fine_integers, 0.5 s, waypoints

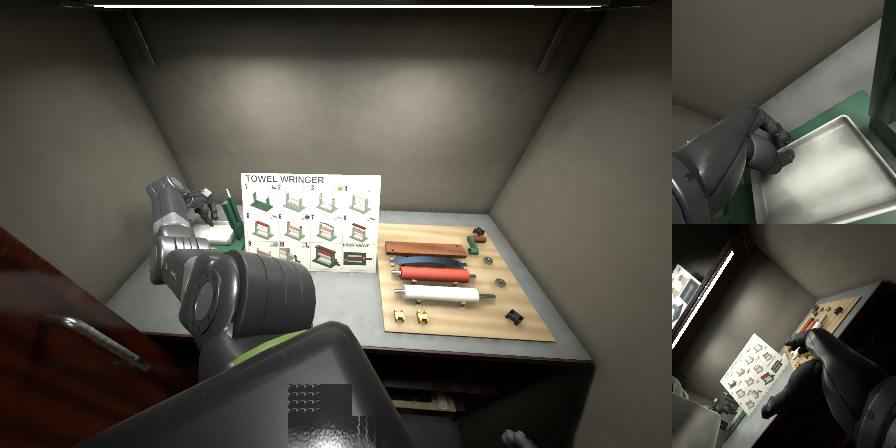R 197 -20 182, -28 96 6, 96 27 3, 96, tips 15 -12 123, 21 106 124, 4 106 125, -13 107 122, -28 104 102. L -97 863 33, 0 -6 -100, -48 -88 5, 6, tips 15 -34 124, 23 -54 127, 6 -57 125, -10 -43 56, -22 -41 51. Base. Head 63 41. Camera 24 78 588, 34 67 -66, 89 -45 0
19668,-2033,18210,-9448,-12990,-10488,9600,1496,-1203,12307,2110,10565,12424,396,10633,12532,-1253,10669,12162,-2813,10436,10222,-9689,86345,3320,29860,-7551,295,628,1495,-3404,12397,2321,-5403,12675,638,-5662,12470,-1004,-4285,5626,-2231,-4089,5106,0,0,0,10995,7204

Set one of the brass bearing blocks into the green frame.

19676,-2034,18210,-9450,-12989,-10486,9600,1492,-1200,12307,2112,10562,12425,393,10631,12533,-1256,10666,12164,-2815,10434,10224,-9697,86328,3425,29860,-7555,296,2046,1495,-2871,12484,2354,-6439,12548,637,-6455,12481,-1001,-4126,6401,-2090,-3928,5821,-4,0,2,10989,7204
